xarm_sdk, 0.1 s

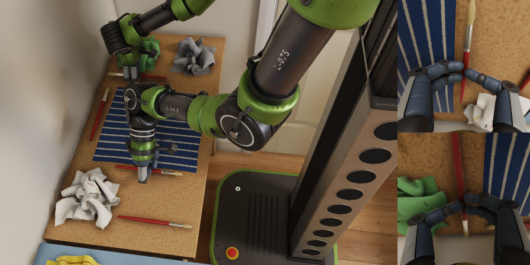R 520 -239 778, 0 0 -100, -2 100 0, 3, tips 0 -11 129, 12 9 131, -12 9 131. L 403 98 777, -1 0 -100, 2 100 0, 1, tips 0 10 129, 12 -9 131, -12 -9 131. Base. Camera 173 586 1697, 10 -56 -82, -99 -14 -3
right.set_servo_cartesian([519.6, -238.6, 778.2, 179.8, -0.1, -178.7])
right.set_gripper_position(18)
right.move_thumb(0.0, -10.6, 129.1)
right.move_index(11.5, 9.1, 131.0)
right.move_middle(-11.5, 9.2, 130.9)
left.set_servo_cartesian([403.3, 97.9, 777.3, 179.9, -0.4, 178.8])
left.set_gripper_position(9)
left.move_thumb(0.0, 9.6, 128.9)
left.move_index(11.5, -8.9, 131.3)
left.move_middle(-11.5, -8.8, 131.2)
base.move(0.0, 0.0, 0.0)

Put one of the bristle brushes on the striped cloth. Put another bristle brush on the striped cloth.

right.set_servo_cartesian([518.5, -239.0, 790.8, 179.9, -0.2, -178.7])
right.set_gripper_position(0)
right.move_thumb(0.0, -6.7, 127.3)
right.move_index(11.5, 5.2, 128.9)
right.move_middle(-11.5, 5.4, 128.9)
left.set_servo_cartesian([403.0, 97.6, 789.7, 179.9, -0.4, 178.8])
left.set_gripper_position(0)
left.move_thumb(0.0, 6.2, 127.2)
left.move_index(11.5, -5.2, 129.4)
left.move_middle(-11.5, -5.1, 129.4)
